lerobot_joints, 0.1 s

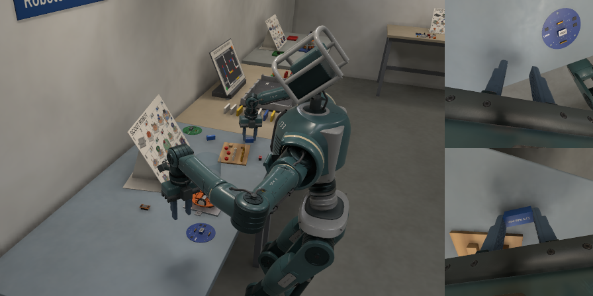R joints 97 85 -117 98 -93 71 76, 372 -495 873, -1 -1 -100, -89 -46 1, 43. L joints 118 83 -112 118 -84 94 -2, 357 379 1022, -1 0 -100, -60 -80 1, 37. Torso joints 413. Base. Camera -77 1322 1819, 27 -84 -48, -94 -33 4
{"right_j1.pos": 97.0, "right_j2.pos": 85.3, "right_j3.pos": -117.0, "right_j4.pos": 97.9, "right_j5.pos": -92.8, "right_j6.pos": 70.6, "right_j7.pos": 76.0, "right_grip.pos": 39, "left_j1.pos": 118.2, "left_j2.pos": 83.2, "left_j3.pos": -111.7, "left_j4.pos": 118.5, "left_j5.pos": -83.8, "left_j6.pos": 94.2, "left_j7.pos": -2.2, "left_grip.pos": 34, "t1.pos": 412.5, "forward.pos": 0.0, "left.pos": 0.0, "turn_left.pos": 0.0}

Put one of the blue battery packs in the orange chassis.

{"right_j1.pos": 97.3, "right_j2.pos": 85.6, "right_j3.pos": -116.7, "right_j4.pos": 98.3, "right_j5.pos": -92.8, "right_j6.pos": 71.1, "right_j7.pos": 76.1, "right_grip.pos": 30, "left_j1.pos": 118.2, "left_j2.pos": 83.2, "left_j3.pos": -111.7, "left_j4.pos": 118.5, "left_j5.pos": -83.8, "left_j6.pos": 94.2, "left_j7.pos": -2.2, "left_grip.pos": 34, "t1.pos": 412.6, "forward.pos": -0.2, "left.pos": 0.1, "turn_left.pos": 0.0}
